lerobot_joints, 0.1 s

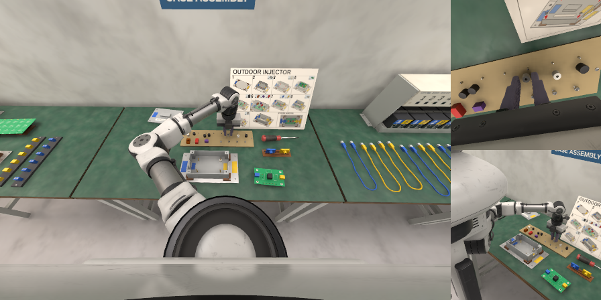R joints -47 77 89 96 -77 -92 -48, 770 -15 31, 0 0 -100, -1 -100 0, 21. Torso joints 649. Base. Head 0 55. Camera 242 0 629, 57 0 -82, 0 -100 0
{"j1.pos": -46.9, "j2.pos": 77.2, "j3.pos": 89.3, "j4.pos": 95.8, "j5.pos": -77.0, "j6.pos": -91.9, "j7.pos": -47.8, "grip.pos": 19, "t1.pos": 648.6, "forward.pos": 0.0, "left.pos": 0.0, "turn_left.pos": 0.0, "pan.pos": 0.0, "tilt.pos": 55.0}

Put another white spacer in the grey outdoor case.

{"j1.pos": -46.9, "j2.pos": 76.7, "j3.pos": 89.7, "j4.pos": 95.6, "j5.pos": -76.5, "j6.pos": -91.4, "j7.pos": -47.7, "grip.pos": 8, "t1.pos": 648.6, "forward.pos": 0.0, "left.pos": -0.1, "turn_left.pos": 0.0, "pan.pos": 0.0, "tilt.pos": 54.9}
